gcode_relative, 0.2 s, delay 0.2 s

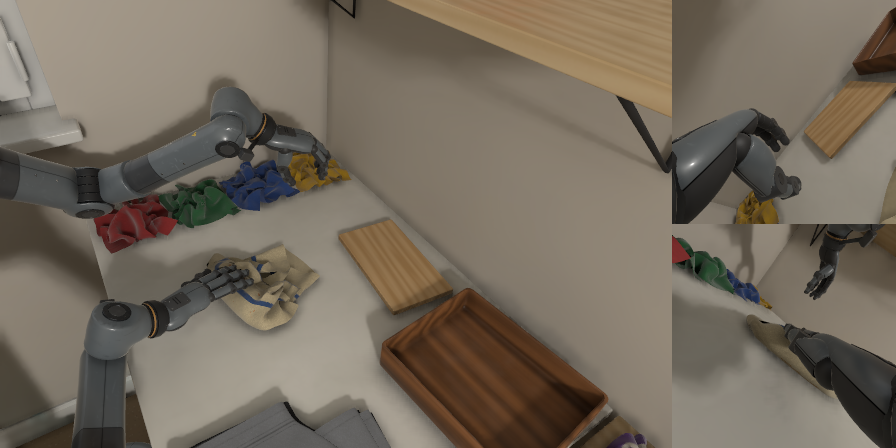R 419 114 -9, 40 17 -90, 82 36 44, 28, tips 57 103 74, 33 143 96, 6 152 101, -22 144 97. L 680 259 175, 22 7 -97, -97 14 -21, 49, tips 17 -14 123, 27 -79 124, 6 -80 124, -16 -80 121. Camera 405 -538 740, 31 70 -64, 92 -38 3

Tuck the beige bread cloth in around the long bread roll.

T1 G91 G1 X0.9 Y0.3 Z0.9 A0.1 B-0.2 C-0.1 S28.3
T2 G91 G1 X0.0 Y0.0 Z0.0 A0.0 B0.0 C0.0 S49.4
